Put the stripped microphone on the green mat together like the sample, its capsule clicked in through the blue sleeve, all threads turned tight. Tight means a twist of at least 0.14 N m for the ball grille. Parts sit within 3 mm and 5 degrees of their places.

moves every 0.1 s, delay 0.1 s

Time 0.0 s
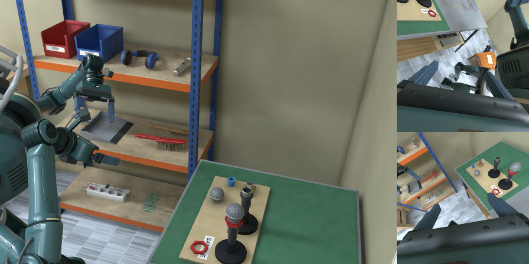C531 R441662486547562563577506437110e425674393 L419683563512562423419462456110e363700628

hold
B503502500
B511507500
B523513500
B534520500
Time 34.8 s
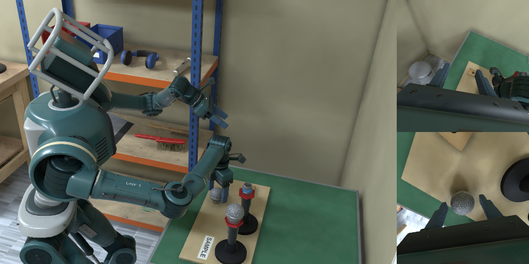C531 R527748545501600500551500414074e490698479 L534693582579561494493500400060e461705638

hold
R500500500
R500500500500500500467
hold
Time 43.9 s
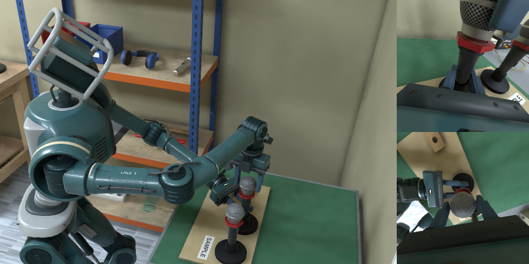C531 R547713514500600501594500467062e492671465 L548737509563523426424500435028e465722608

R501501500500446499500
R501501500500446500500
R500500500500445500500
R500500501500446500500
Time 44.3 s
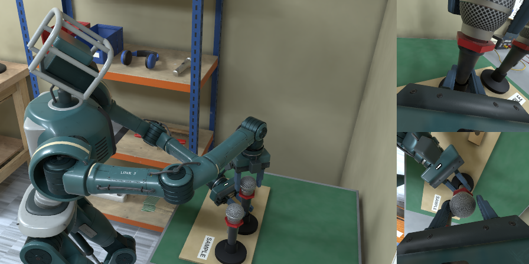C531 R547713514501600501589499546062e492671464 L548737509563523426424500435028e465722608

R500500500499446500500
R500500500499446500500
R500500500500445500500
R500500500500446500500
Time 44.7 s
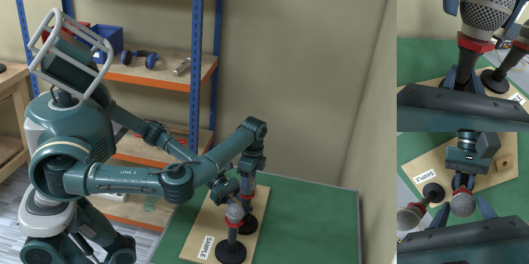C531 R547713514501600501526499597062e492670464 L548737509563523426424500435028e465722608

R500500500500445500500
R500500500500449500487
R501500500500470500500
R501500500500494500500
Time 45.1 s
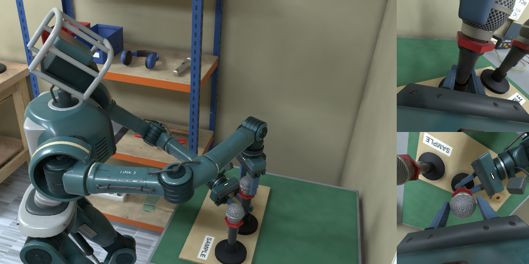C531 R547713514500600502453499588055e492670464 L548737509563523426424500435028e465722608

R500500500500522500500
R500500500500544500500
R501500500500552500495
R501500500500554500500
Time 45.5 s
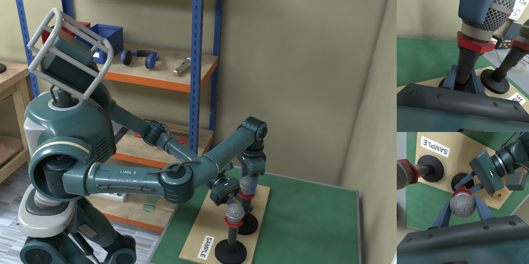C531 R547713515501600501492499600053e492670464 L548737509563523426424500435028e465722608

R500500500500554500500
R500500500500554500500
R500500500500554500500
R500500500500554500500
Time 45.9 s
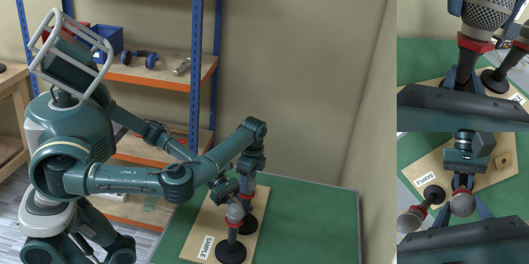C531 R547713515501600501567499574053e492670464 L548737509563523426424500435028e465722608

R500500500501554501500e501505502
R500500500501554501500 Le501499500
R500500499500555500500
R500500499500555500500
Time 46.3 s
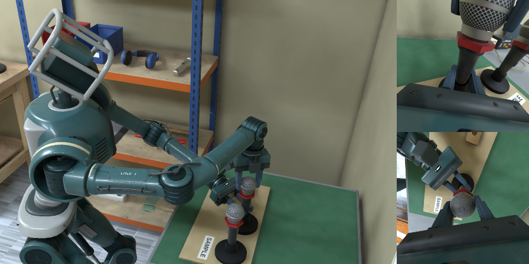C531 R547713515501600501600499502053e492671464 L548737509563523426424500435028e466722608

R500500499500555501500
R500500499500554501500
R500500500500553501500
R500500500500555501500
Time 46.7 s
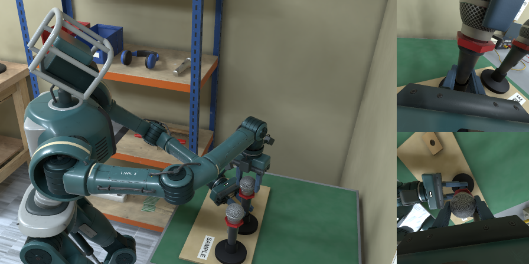C531 R548713515501600501569500428053e492672465 L548737509563523426424500435028e466722608

R500500500501555500500
R500500500501554500500
R500500500501554500500
R500500500501554500500
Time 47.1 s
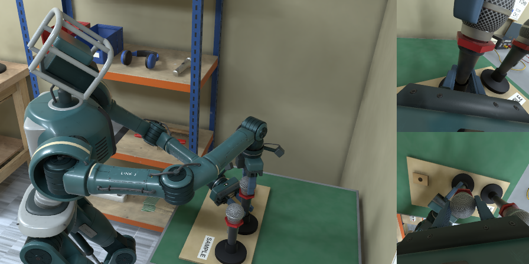C531 R548713514501600501504501400053e492672465 L548737509563523426424500435028e466722608

R500500500501554500500
R500500500501555500500
R500500500501555500500
R500500500501554500500e501507500
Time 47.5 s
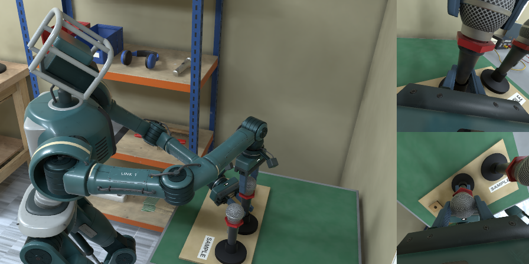C531 R547713514500600501422501437053e492673465 L548737509563523426424500435028e466722608

R500500500501554500500
R500500500500555500500
R500500500500554500500
R500500500500550500500
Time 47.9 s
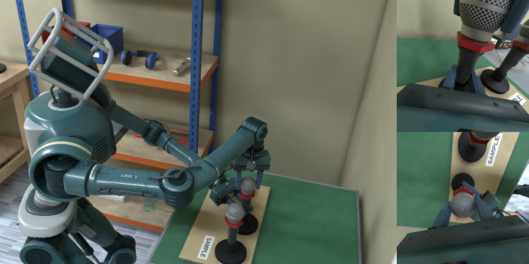C531 R547713514500600501401500514053e492675465 L548737509563523426424500435028e466722608

R500500500500531500500
R500500500500511500500
hold
hold
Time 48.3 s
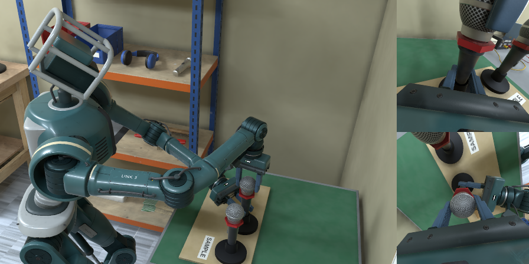C531 R547713514501600501413500550053e492675465 L548737509563523426424500435028e466722608

R500500500500477500510
R500500500500454500509
R500500500500446500500
R501500500500445500500
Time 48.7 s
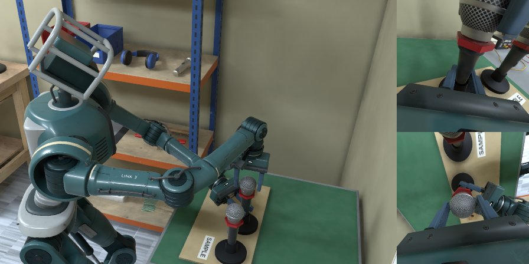C531 R547713514500600501402500519063e492675465 L548737509563523426424500435028e466722608

R501500500500445499500
R500500501500446499500
R500500500500446500500
R500500500500447500500
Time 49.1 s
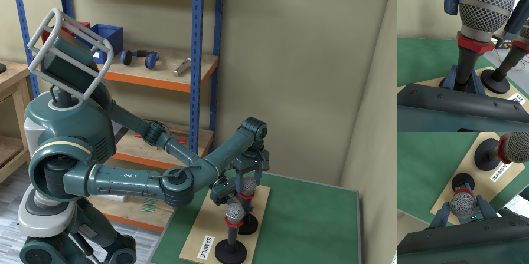C531 R547713514501600501427501432062e492673465 L548737509563523426424500435028e466722608

R500500500500446499500
R500500500499446499500
R500501500499446500500
R500501501500446500500
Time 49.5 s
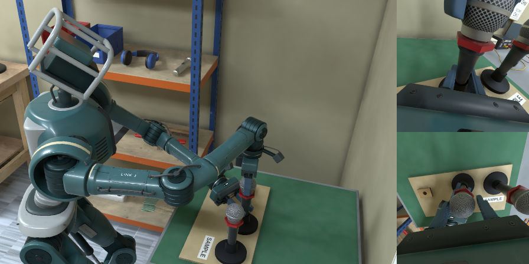C531 R547713514501600501499501400062e492673465 L548737509563523426424500435028e465722608

R501500500500446500500
R500500499500446500500
R500500500500446500500
R500500500500446500500
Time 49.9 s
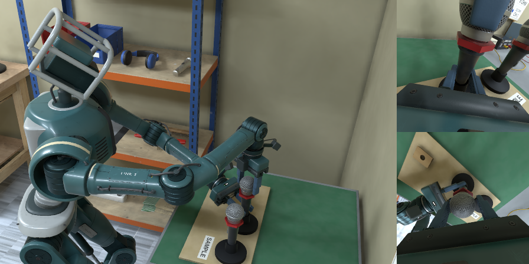C531 R547713514500600501573500432062e492672464 L548737509563523426424500435028e465722608

R500500501500446500500
R500500500500446499500
R501500500500446499500
R501500500500446500500
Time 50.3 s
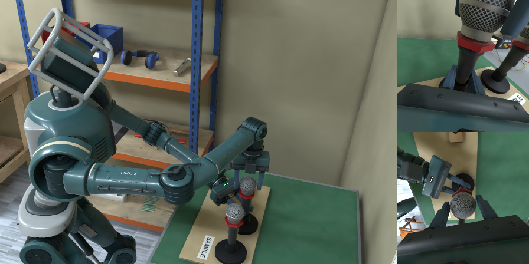C531 R547713514501600501600499507062e492671464 L548737509563523426424500435028e465722608

R500500500499445500500
R500500500499446500500
R500500500500446500500
R500500500500445500500
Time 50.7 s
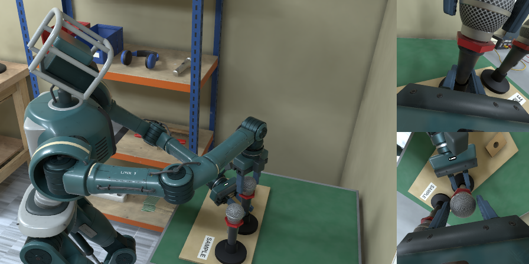C531 R547713514501600501563499578062e492671464 L548737509563523426424500435028e465722608

R500500500500445500500
R500500500500446500500
R500501500500446500500
R500500500500450500487
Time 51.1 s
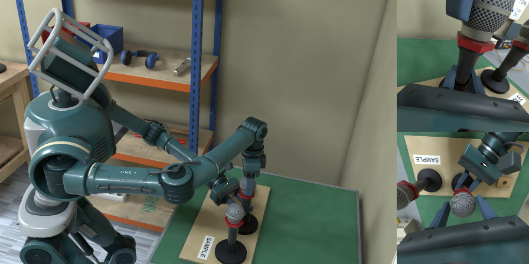C531 R547713514501600501485499599062e492670464 L548737509563523426424500435028e465722608

R500500500500469500500
R500500500500494500500
R501500500500522500500
R501501500500544500500
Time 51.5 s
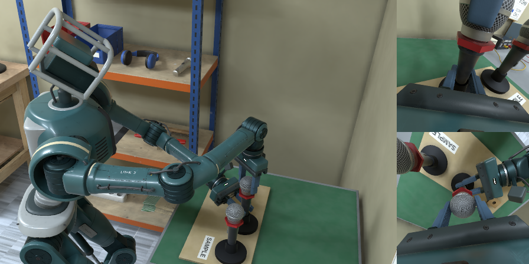C531 R547713515501600502451499587053e492670464 L548737509563523426424500435028e465722608

R500501500500553500495
R500501500500554500500
R500501500500554500500
R500501499500554501500
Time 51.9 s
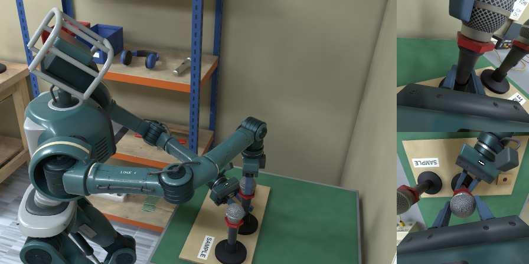C531 R547713515501600501532499595053e492671464 L548737509563523426424500435028e465722608

R500501499500554501500
R500501499500554500500
R500501499500555500500
R500501499500554500500
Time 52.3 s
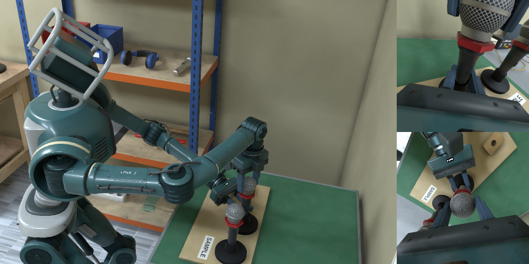C531 R547713515501600501587499550053e492671464 L548737509563523426424500435028e465722608

R500501499500554500500
R500501499500555500500
R500501499501555500500
R500501499501554501500
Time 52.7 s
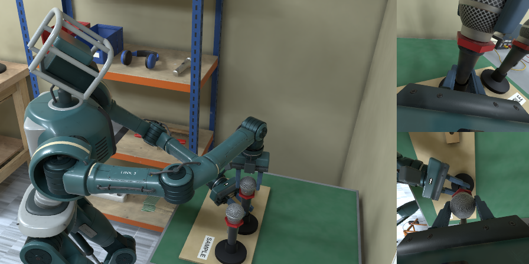C531 R547713515501600501596499471053e492671464 L548737509563523426424500435028e465722608

R500501499500554501500
R500500499500554501500e500505501
R500500499500554500500
R500500500500555500500
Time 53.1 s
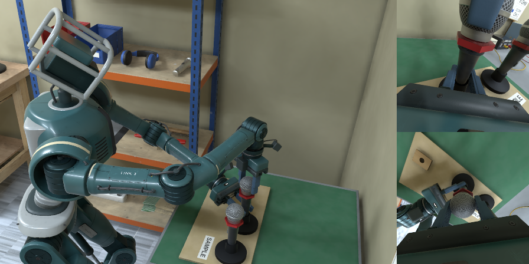C531 R548713515501600501535501406053e492673465 L548737509563523426424500435028e465722608

R500500500501555501500
R500500500501554500500
R500500500500554500500
R500500500501554500500
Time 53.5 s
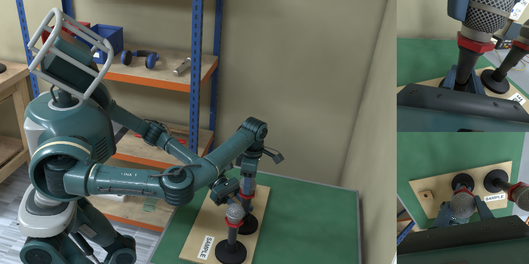C531 R548713515501600501463501407053e492673465 L548737509563523426424500435028e465722608

R500500500501554500500
R500500500501554500500
R500500500500554500500
R500500500500554500500
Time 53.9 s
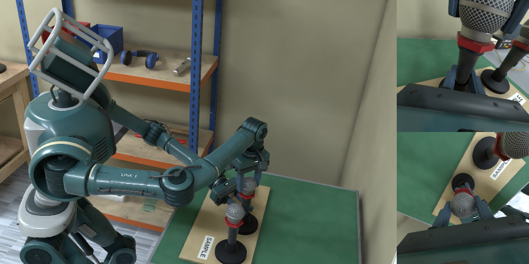C531 R547713514501600501407501463053e492674465 L548737509563523426424500435028e465722608

R500500500501554500500
R500500500501551500500
R500500500500532500500
hold
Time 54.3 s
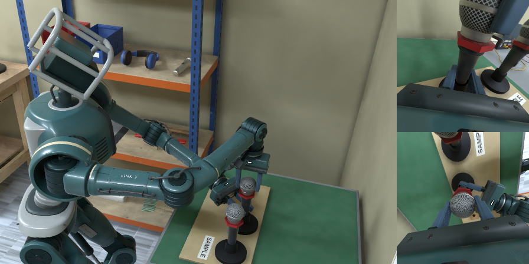C531 R547713514501600501412500547053e492675465 L548737509563523426424500435028e465722608

hold
hold
R500500500500479500510
R500500500500458500509
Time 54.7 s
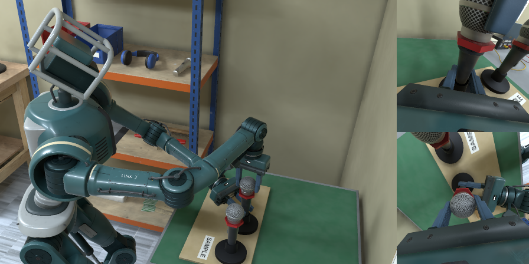C531 R547713514501600501411500546053e492675465 L548737509563523426424500435028e465722608

R500500500500450500500
R500500500500449500500
R500500500499450500500
R500500500499450500500
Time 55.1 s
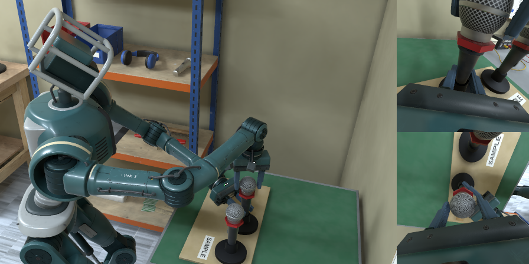C531 R547713514500600501404501473062e492674465 L548737509563523426424500435028e465722608

R500500500500449500500
R501500500500450500500
R501500500500450499500
R500501500500450499500
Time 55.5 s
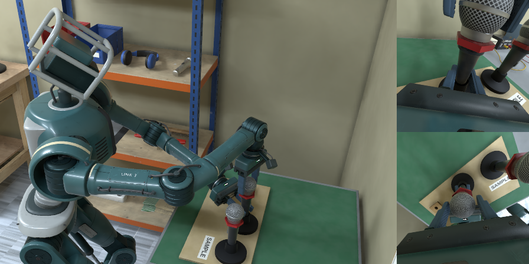C531 R547713515500600501449501414062e492673465 L548737509563523426424500435028e465722608

R500501499500449500500
R500500500500449500500
R500500501500450500500
R500500500500450500500
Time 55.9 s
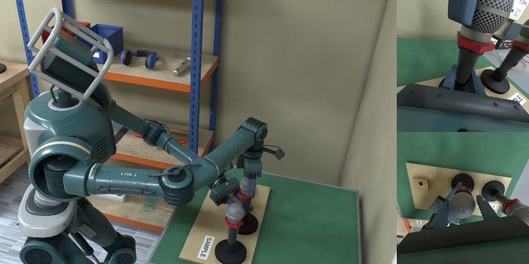C531 R547713514501600501523501403062e492672464 L548737509563523426424500435028e465722608

R500500500500450500500
R500500500500450500500
R500500500500450500500
R501500500500450499500
